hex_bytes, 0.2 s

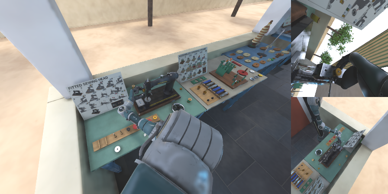R -25 611 567, 90 0 44, -42 -30 85, 27, tips 14 24 124, 24 66 125, 6 67 126, -10 42 56, -22 42 51. Base. Head -57 50. Camera 796, 0 77 64, 100 0 0

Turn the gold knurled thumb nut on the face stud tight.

7FF7FB7FD7EF7FC2FCA1C80B80C8008008008008008008008007E583B80C7F082E800800800800800
